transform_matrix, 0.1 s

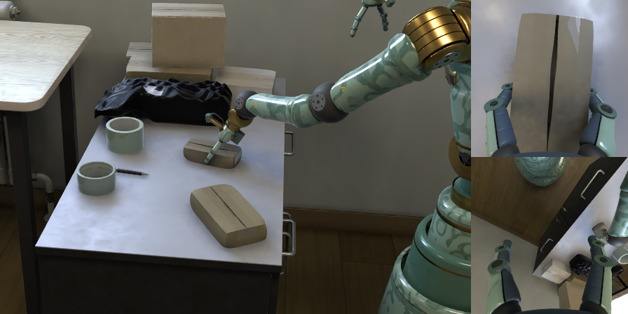R 353 53 968, 0 0 -100, 0 100 0, 83, tips 0 -50 96, 0 49 97. L 531 353 636, 38 32 -87, 65 -76 0, 62, tips 0 39 97, 0 -35 97. Camera -876 1205 1502, 74 -48 -47, -53 -85 5
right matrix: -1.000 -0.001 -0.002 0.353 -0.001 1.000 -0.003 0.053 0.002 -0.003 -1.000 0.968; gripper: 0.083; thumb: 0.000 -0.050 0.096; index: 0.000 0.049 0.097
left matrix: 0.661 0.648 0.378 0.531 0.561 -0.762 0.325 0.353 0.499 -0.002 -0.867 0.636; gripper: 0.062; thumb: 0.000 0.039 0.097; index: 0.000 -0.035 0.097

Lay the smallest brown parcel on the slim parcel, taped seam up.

right matrix: -1.000 -0.001 -0.001 0.353 -0.001 1.000 -0.002 0.053 0.001 -0.002 -1.000 0.968
left matrix: 0.661 0.648 0.379 0.531 0.561 -0.762 0.324 0.353 0.499 -0.002 -0.867 0.636; gripper: 0.047; thumb: 0.000 0.032 0.097; index: 0.000 -0.024 0.097
